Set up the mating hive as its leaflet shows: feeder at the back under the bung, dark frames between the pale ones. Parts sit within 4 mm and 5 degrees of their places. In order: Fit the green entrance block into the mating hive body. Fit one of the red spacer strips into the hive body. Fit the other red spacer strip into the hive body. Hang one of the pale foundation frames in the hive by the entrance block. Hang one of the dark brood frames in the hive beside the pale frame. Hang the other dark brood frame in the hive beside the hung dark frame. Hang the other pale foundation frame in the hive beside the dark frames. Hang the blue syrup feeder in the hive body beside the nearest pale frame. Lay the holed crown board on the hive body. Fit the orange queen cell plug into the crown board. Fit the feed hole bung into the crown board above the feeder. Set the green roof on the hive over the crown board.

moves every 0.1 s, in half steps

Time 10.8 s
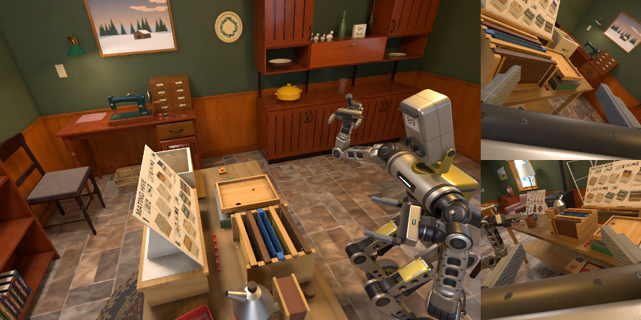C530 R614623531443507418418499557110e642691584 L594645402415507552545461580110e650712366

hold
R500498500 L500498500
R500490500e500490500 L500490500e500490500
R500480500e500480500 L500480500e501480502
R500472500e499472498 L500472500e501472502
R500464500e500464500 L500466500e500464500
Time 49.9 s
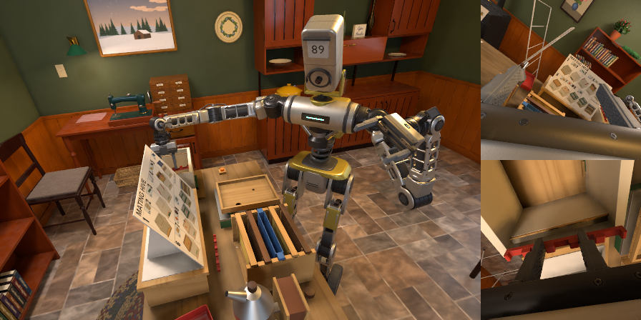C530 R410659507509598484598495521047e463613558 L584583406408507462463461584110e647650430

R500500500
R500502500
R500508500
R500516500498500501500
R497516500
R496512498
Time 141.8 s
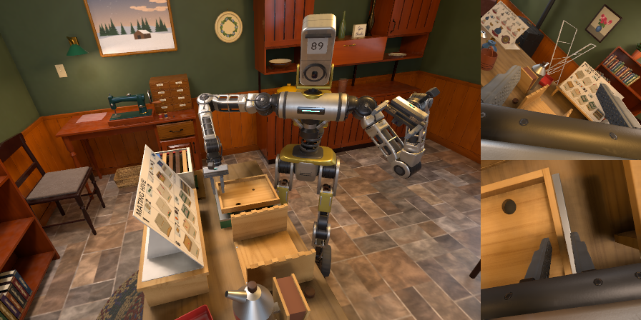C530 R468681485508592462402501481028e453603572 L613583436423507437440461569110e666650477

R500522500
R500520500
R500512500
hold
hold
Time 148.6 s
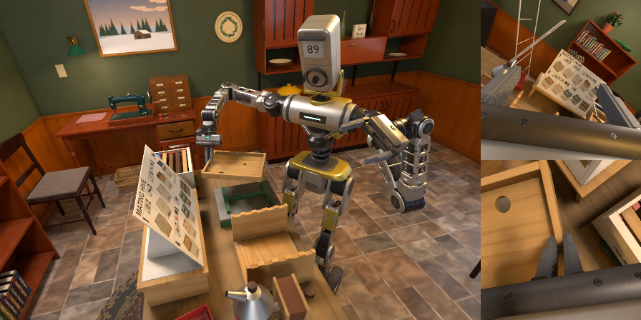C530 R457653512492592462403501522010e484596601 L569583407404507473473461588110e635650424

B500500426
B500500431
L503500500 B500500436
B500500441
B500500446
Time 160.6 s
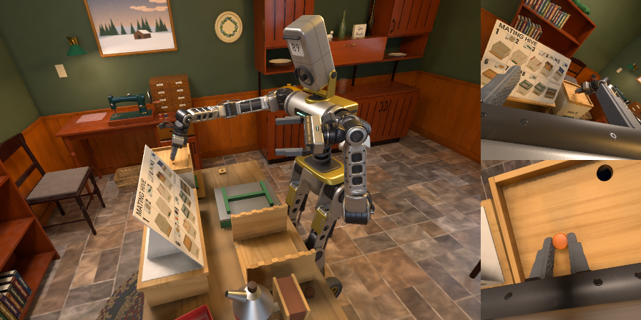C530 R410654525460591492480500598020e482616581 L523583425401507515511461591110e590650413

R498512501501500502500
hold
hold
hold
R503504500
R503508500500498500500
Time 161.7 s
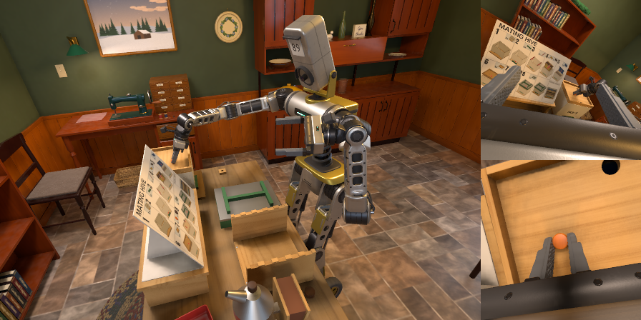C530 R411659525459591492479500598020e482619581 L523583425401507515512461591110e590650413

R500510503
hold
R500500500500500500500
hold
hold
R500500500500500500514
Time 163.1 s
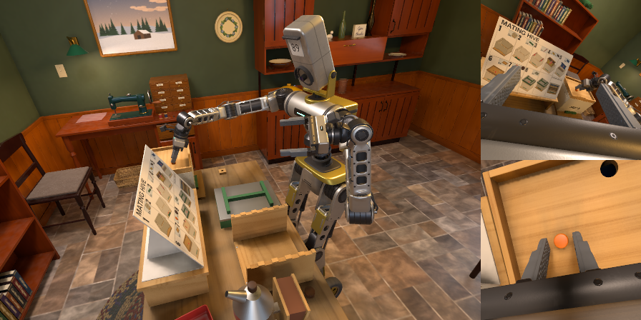C530 R411655525459591491479500598034e482617582 L528585425402512516511464593110e593649412

R530430535500504500500 L575556485478506474485
R547442555499508498500 L573564484479506471500e567502501
R561456570499512498500 L565566484478506469495e584498500
R567468578499514498500 L560566484476506468500e590492504
R569474581498516497500 L556564482476504468495e586490509
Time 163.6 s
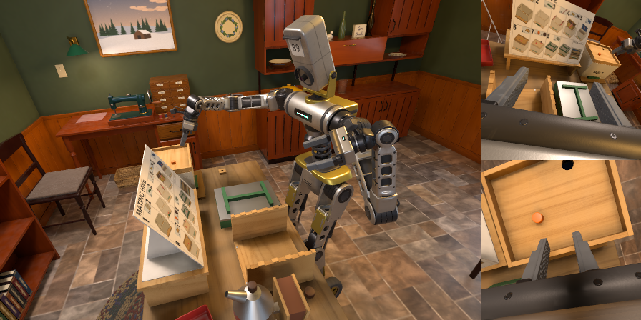C530 R424640540458591494487501599034e486613599 L547601420410540516509481598090e612649413

R571480580500516497500 L552564480478504469500e579490514
R572482581500516497500 L550566481478506469495e573492519
R572486581500516497500 L551568478478506469500e569494524
R570490583500516497500 L550572476478506469494e570494531
R570500583502514499500 L549578472476508470500e574492540
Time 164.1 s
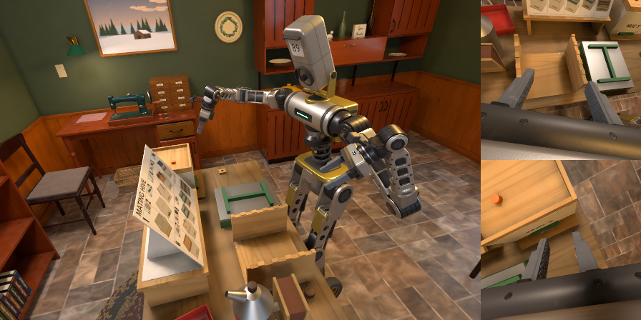C530 R443635562459591500502501600034e500609621 L561620415426567509511499599074e632648419

R568506577502512499500 L548582470477510472494e578488549
R551516557500508497500 L547588466480514475500e578486557
R530524535500504497500 L543596461482516479495e576478561
R513520515 L535600460487518482500e567474555
L528600460492520489497e541486542
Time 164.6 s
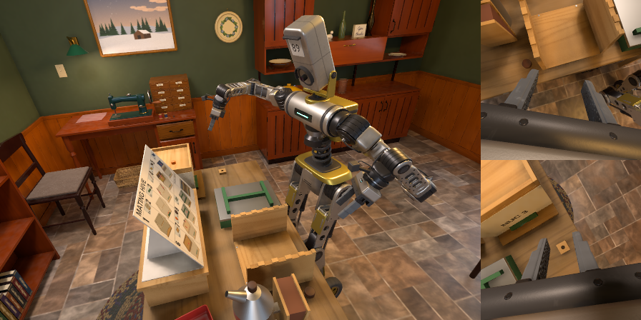C530 R454639575459591503508501600034e515602633 L573644405443582505526513596063e652643434

L517598458498520497500e514504527
L505596456504522502500
L491594457508524507500
L478592456513526511500
L464586454515526511500
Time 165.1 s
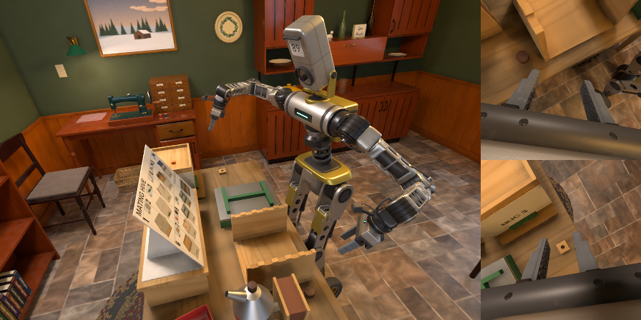C530 R454639575460591503508500600034e515602633 L573671394443579522546509588060e650645434

R500500500 L451578454515526511500
L437568457513524508500
L428560459512524506500e408500428
L427548461508522504500e398502435
L428540466506520501500e399492443
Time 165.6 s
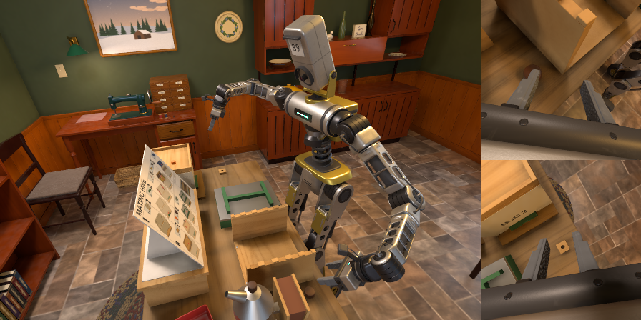C530 R454639575460591503508500600034e515602633 L557690382446571545565502576060e629645415

L437532472503516500500e407490454
L450520475502512499500e418492468
L467512485500508500500
hold
hold
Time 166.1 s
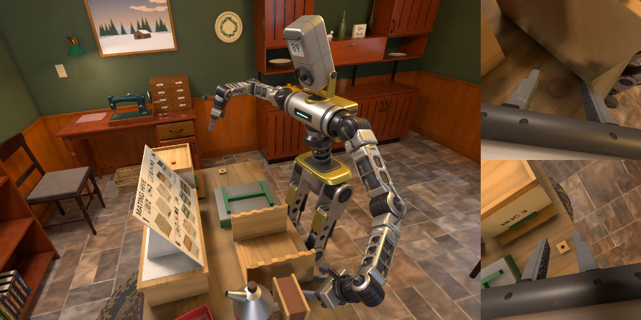C530 R454639575460591503508500600034e515602633 L546695377451570552573500568060e611644408

L500498500
hold
hold
L503506498502496499500
L505516496502492499500
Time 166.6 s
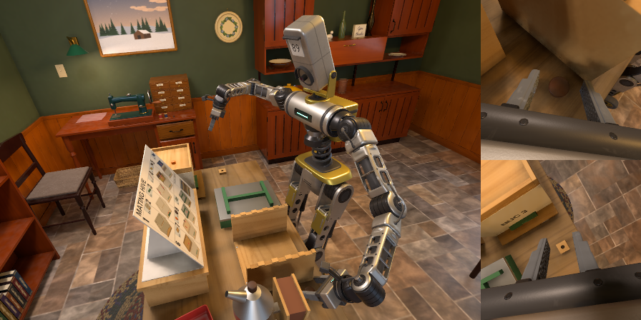C530 R454639575460591503508500600034e515602633 L546696377451570551572500570060e612644408

L503522498
L502524499501496502500
L500524500
L500520500
L500510500
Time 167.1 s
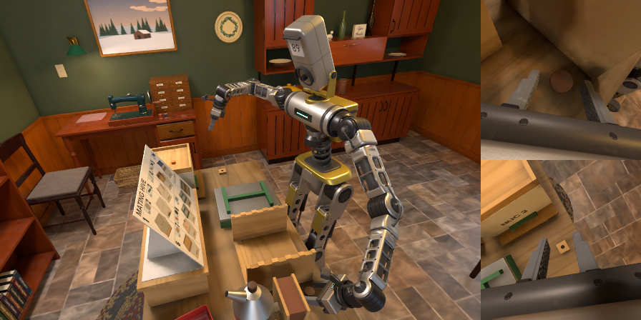C530 R454639575460591503508500600034e515602633 L546702377449569550570499572060e610646409

hold
hold
hold
L500502500499500498460
L500502500499500498460
L500500500500500500460
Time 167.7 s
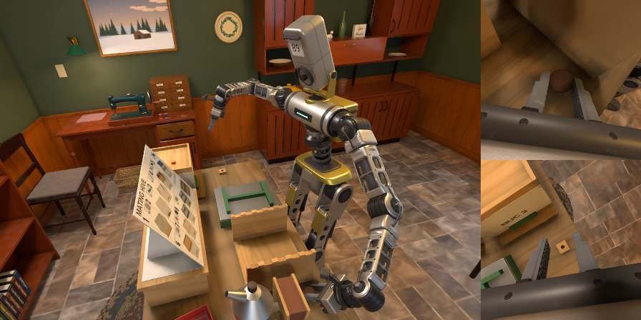C530 R454639575460591503508500600034e515602633 L546702377449570550570499572032e610646409

L502500499500500500468
hold
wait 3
L500484500
L500464500
L503444500
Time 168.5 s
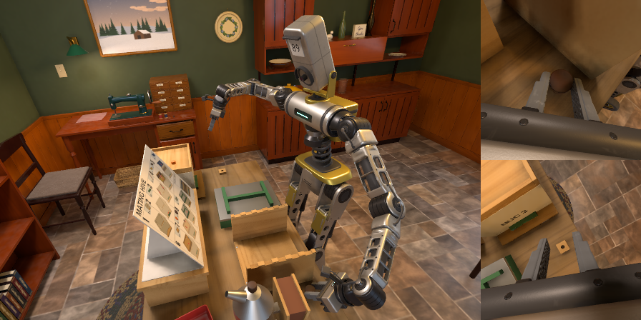C530 R454639575460591503508500600034e515602633 L547699377449570550570500572032e612645409

L506428501497500500500
L513416501490498497500
L520408503485498493500e559462496
L528406507484498492500e559460499
L532408514488498494500
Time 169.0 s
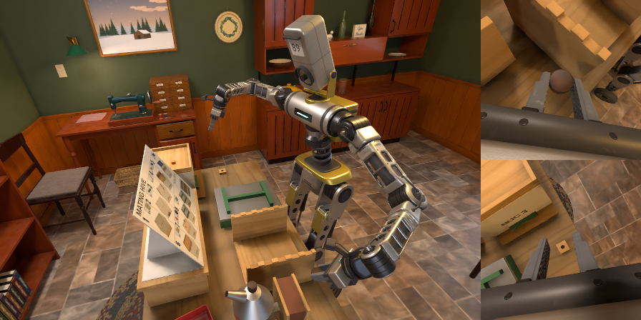C530 R454639575460591503508500600034e515602633 L551676377452577541568504573032e626636408

L532408526500500500500
L527412540512504506500
L505430558519504509500
L482454567520504507500
L474486553514502505500
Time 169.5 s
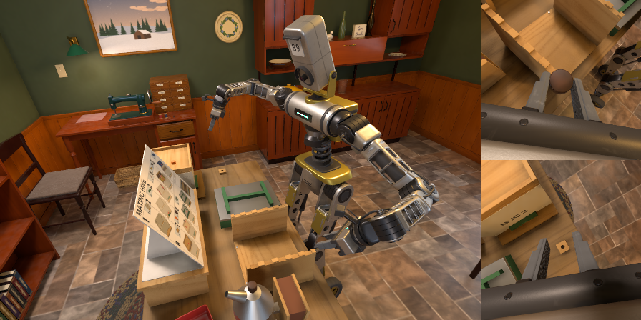C530 R454639576460591503508500600034e515602633 L554656390449572548569501572031e634634410

L476510532
L485514513
hold
hold
L500500500
hold
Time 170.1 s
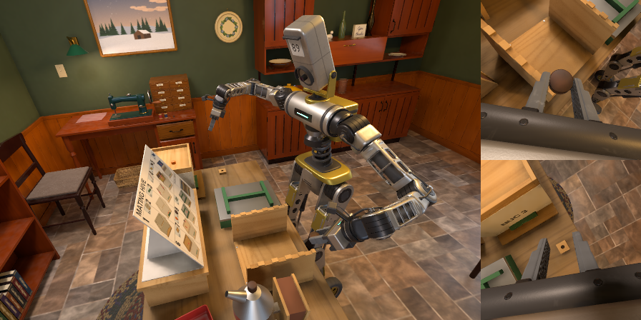C530 R454639575460591503508500600034e515602633 L551657394449570550569500572032e633635411

B500500495
B500500487
B500500477
R501500502 L498500501500502500500 B500500468
B500500460
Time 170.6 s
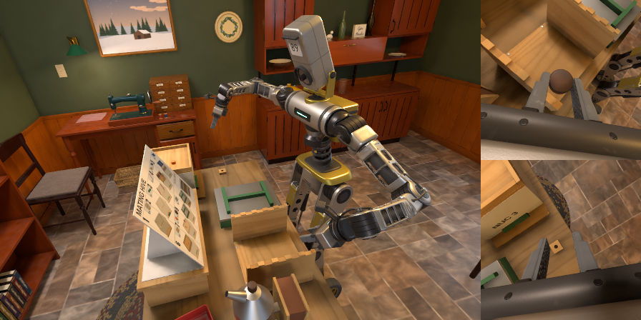C530 R458639584460591506515500599034e523602638 L542657397452570553574500567032e626635408

B500500452
B500500444
R500500503500502500500 B500500437
B500500432
L498500501 B500500427
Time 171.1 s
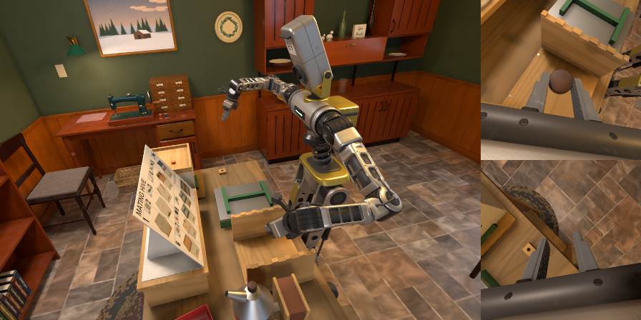C530 R474639611462591514537500593034e549602650 L516657410465570562587500549031e599635403

B500500423
B500500421
B500500420
B500500419
B500500419
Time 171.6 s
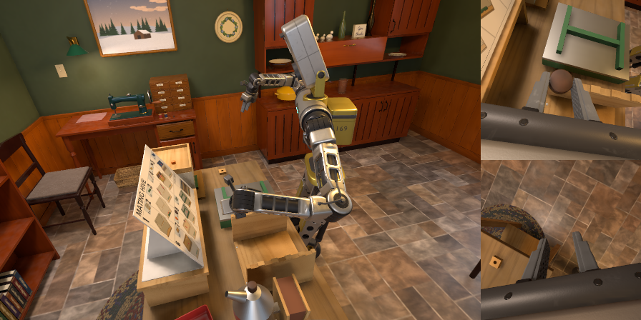C530 R505639641468591525563500578034e588602656 L485657437485570570598500521031e563635405

B500500421
B500500425
R502500499 B500500429
B500500434
R500500500 B500500439
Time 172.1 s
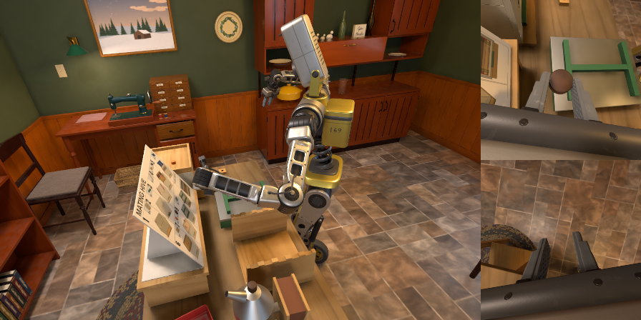C530 R541639660476591533582501558034e625602651 L464657469505570571600500493032e530635417

B500500446
B500500454
L500500497 B500500462
R497500500 B500500471
B500500480
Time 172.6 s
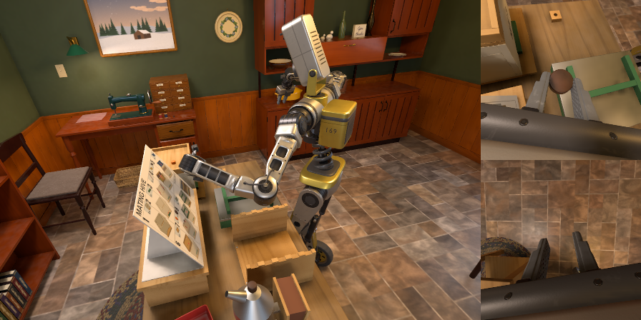C530 R564639666482591536590501543034e645602643 L457657490517570569597500477032e514635428

B500500490
R499500498 L500498497
R499500498500498500500
L500500500
hold
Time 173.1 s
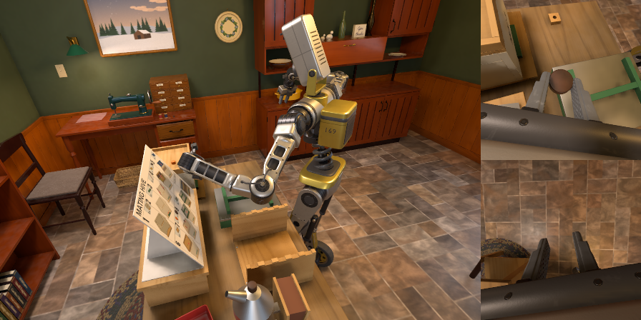C530 R566639666482591536590500543034e647602642 L457657492518570569597500475032e512635429

hold
hold
L491490501494494499500
L479478505490486500500
L464472509486478501500
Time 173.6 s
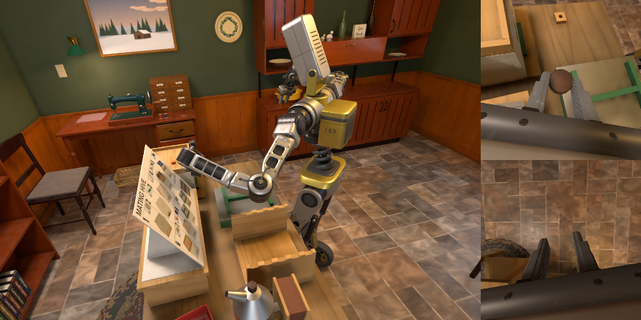C530 R566639666482591536590500543034e647602642 L453654493513573567598498482032e511633429

L452472513481470501500
L446476514480468503500
L446480517480470503500
L451486518484472505500
L457488516486476505500
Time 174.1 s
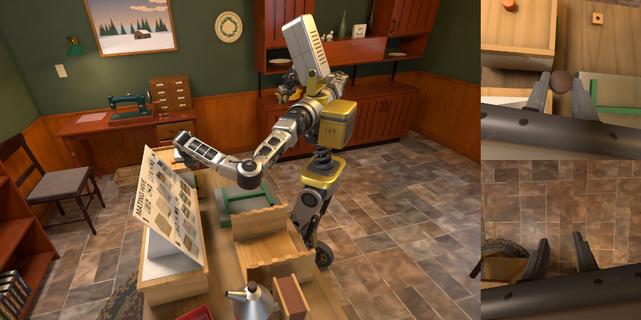C530 R566639666482591536591500543034e647602642 L440649497495584553600500509032e502618428

L463490514488478504500e477458509
L462490513491478504500e475498520
L460494517491478504500e474528529
L459494518491476504500e468534538
L452490525491470504500e464536549
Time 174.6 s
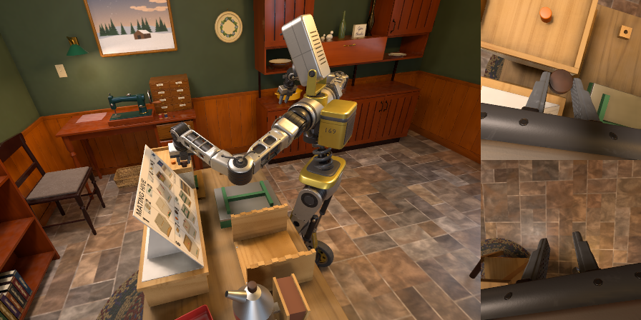C530 R566639666482591536590500543034e647602642 L429647501482589542595505531032e495617434

L444488531491466504500e458534561
L440490536494464505500e456530569
L438490540496462505500e459520569
L440492544501462504500
L440492546504462505500
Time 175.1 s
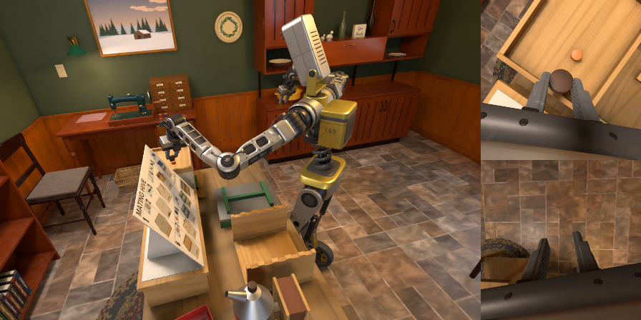C530 R566639666482591536590500543034e647602642 L413644512466589530579509561032e484624453

L442496550506462505500
L443498551509464506500
L445500550510464507500
L448502550511464509500
L452506553511464512500
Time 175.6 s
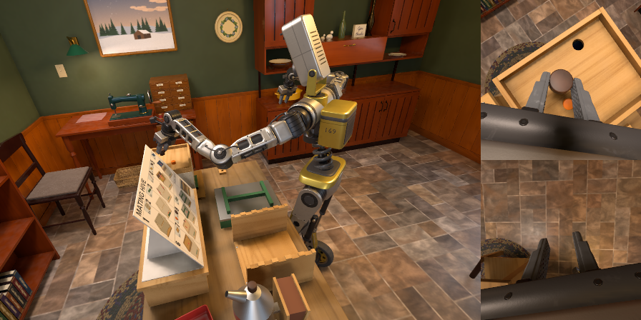C530 R566639666482591536590500543034e647602642 L398644526452584523553507585032e477624471

L453510554511466512500
L454514553511466515500
L459520549512466516500
L466530545512468516500
L473538537512470516500e502506533
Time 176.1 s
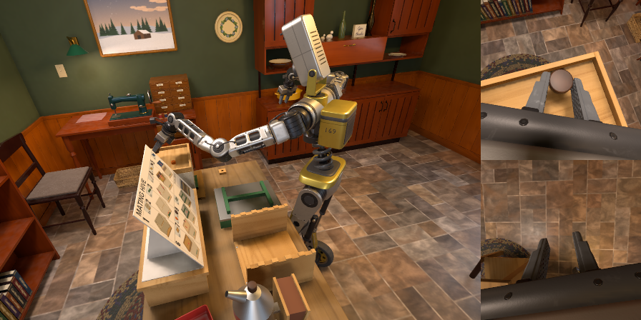C530 R566639666482591536590500543034e647602642 L387649540435575513523503597032e476626487

L480538527509476516500e500500517
L488530514507482510500e500498507
L496520505504490505500e500500503
hold
hold
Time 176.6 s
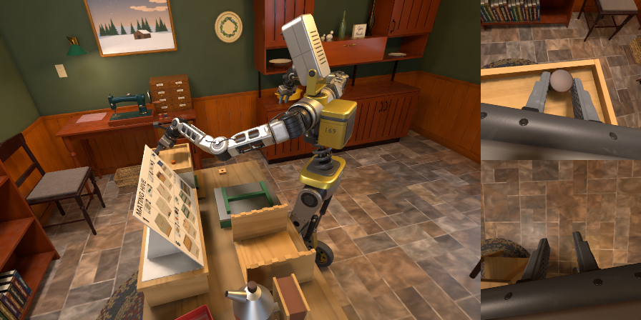C530 R566639666482591536590500543034e647602642 L385654543429570508512500599032e476625489

hold
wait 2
L499502498
L496506498
L496510498502502499500
L498512497
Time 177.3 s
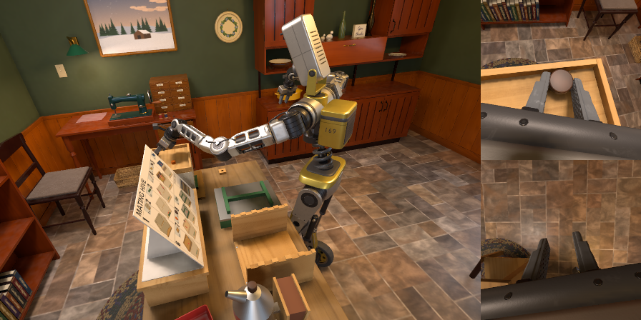C530 R566639666482591536590500543034e647602642 L384655542429570509513500599032e476626489

L498510497e498498497
L499510498e496494495
L500510500e498496497
L500512500
L500514500499500498500
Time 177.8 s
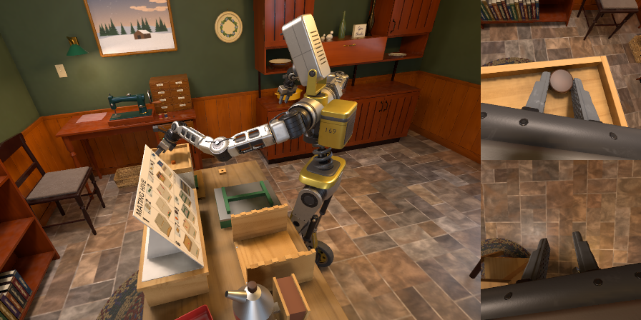C530 R566639666482591536590501543034e647602642 L384658542429570509513500599032e476625488

L498514501
L500510503
L500506500
hold
hold
L500504500502500499512
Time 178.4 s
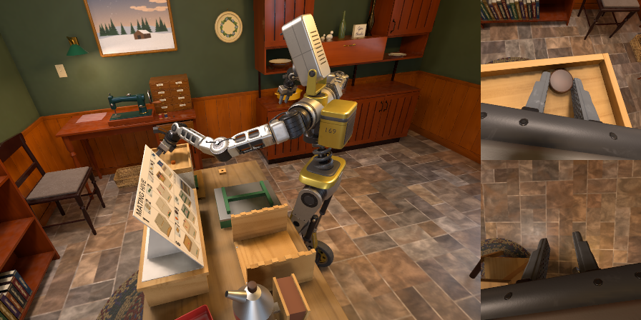C530 R566639666482591536590501543034e647602642 L384660542429570509513500599032e476626489

hold
hold
hold
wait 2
L500482497
L503458498
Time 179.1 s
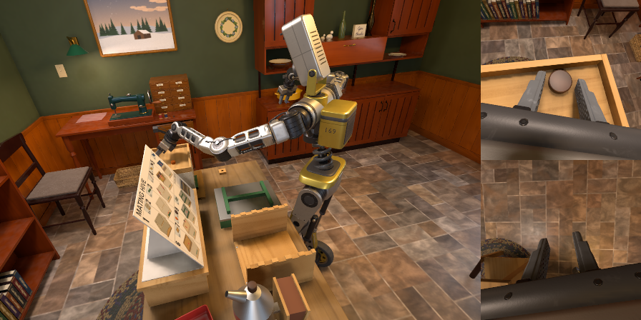C530 R566639666482591536590500543034e647602642 L384657542430571510513499599044e476625488

L516436498500500497500
L536432496500498493500
L566448489503496483500
L591472483504496472500
L604492476504496468500
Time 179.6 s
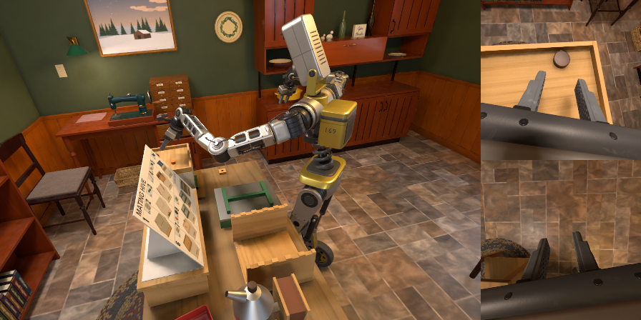C530 R566639666482591536590500543034e647602642 L400644539441580510510496599044e475622481

L609506473504496468500
L608514471505496469500
L605518468504496472500
L603522465504494475500
L602524463504494478500
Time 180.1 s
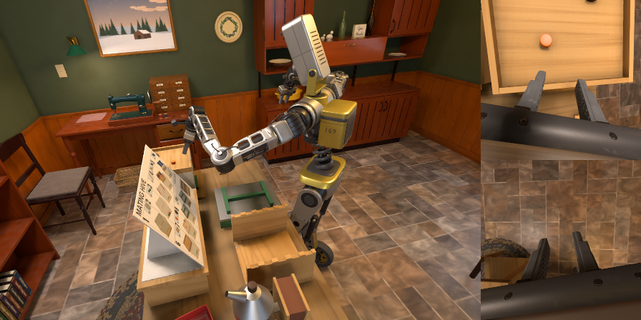C530 R566639666482591536590501543034e647602642 L429648531461591511504490599044e479625466

L599528460502494479500
L598530458503494480500
L597532457503492480500
L596532455500492480500
L595534453500494476500
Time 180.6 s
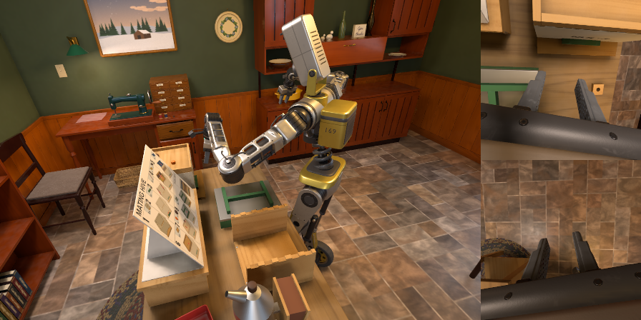C530 R566639666482591536590501543034e647602642 L455656519477597511496488599044e486625449

L593538452499494471500
L591540448498494467500
L591540448497494465500
L585540450498494464500
L579540452497494462500
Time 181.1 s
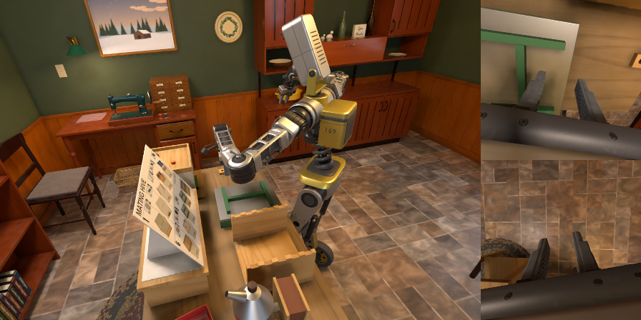C530 R566639666482591536590501543034e647602642 L479667505506599509488492599044e496615433

L573540451497494462500
L569544452497496462500
L565552453498496467500
L557558456499496471500
L541552468497496480500
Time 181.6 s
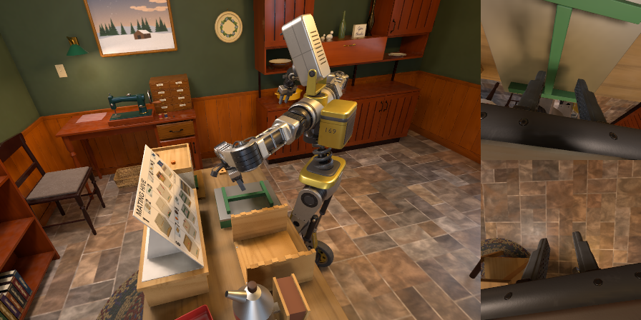C530 R566639666482591536590500543034e647602642 L496681493536593507482499598044e501601427

L525540480497498490500
L510522490
L503508498500500500500
hold
L500500500
hold
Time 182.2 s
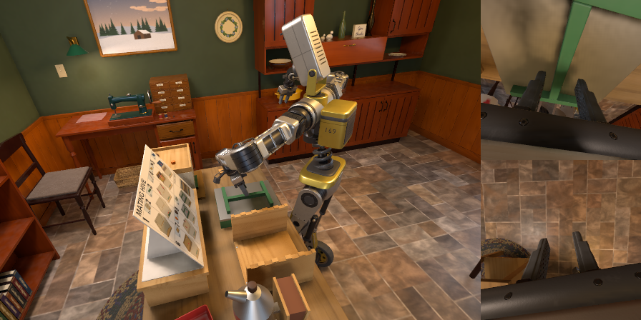C530 R566639666482591536590500543034e647602642 L498685491538592507481500598044e501601427

L497510500
L497520500502498499500
L499526498
L499526498
L500524500
